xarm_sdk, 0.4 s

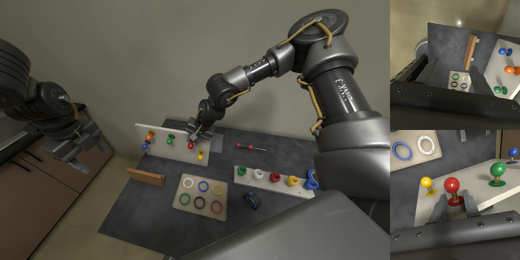R 506 -141 221, 23 26 -94, 49 80 35, 32. L 441 199 330, 0 0 -100, 81 -59 0, 64. Base. Head -19 45. Camera 128 -25 681, 68 -23 -70, -32 -95 0
right.set_servo_cartesian([506.0, -140.8, 220.6, 159.7, 3.3, 147.3])
right.set_gripper_position(247)
left.set_servo_cartesian([440.9, 199.4, 329.7, -180.0, -0.1, 54.1])
left.set_gripper_position(495)
base.move(0.0, 0.0, 0.0)
head.move(-18.5, 44.5)

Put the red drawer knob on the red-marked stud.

right.set_servo_cartesian([488.9, -141.5, 248.8, 160.2, 3.1, 138.8])
right.set_gripper_position(495)
left.set_servo_cartesian([440.9, 199.1, 329.8, -180.0, -0.2, 54.1])
base.move(0.1, 0.0, 0.0)
